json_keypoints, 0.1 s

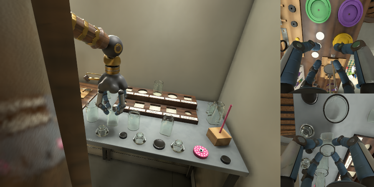R 494 -51 87, 0 0 -100, 75 -66 0, 43, tips 0 -32 179, 32 0 179, 0 31 180, -32 0 179. L 574 355 167, 0 0 -100, -71 -71 0, 59, tips 0 39 179, 40 0 179, 0 -39 179, -39 0 179. Base. Camera -99 -190 493, 88 3 -47, 7 -99 7
{"right": {"points": [493.8, -50.7, 207.0, 470.0, -29.9, 87.0, 517.2, -71.4, 86.9], "thumb": [0.0, -31.7, 178.8], "index": [32.4, 0.3, 179.3], "middle": [-0.1, 30.7, 179.7], "ring": [-32.0, -0.3, 178.9]}, "left": {"points": [574.5, 354.8, 286.9, 546.3, 327.0, 167.0, 602.2, 382.7, 166.9], "thumb": [0.0, 39.2, 178.5], "index": [39.6, 0.0, 178.9], "middle": [0.0, -39.3, 178.9], "ring": [-39.3, 0.0, 178.9]}, "base": [0.0, 0.0, 0.000]}

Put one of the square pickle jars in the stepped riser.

{"right": {"points": [493.9, -50.3, 207.2, 475.9, -34.5, 87.3, 511.5, -65.8, 87.2], "thumb": [0.0, -32.3, 179.0], "index": [31.7, 0.3, 179.1], "middle": [0.0, 30.1, 178.5], "ring": [-26.2, -0.3, 179.0]}, "left": {"points": [574.6, 354.7, 286.9, 546.3, 326.9, 167.0, 602.3, 382.6, 166.9], "thumb": [0.0, 39.4, 178.6], "index": [39.9, 0.0, 179.0], "middle": [0.0, -39.7, 179.0], "ring": [-39.7, 0.0, 179.0]}}
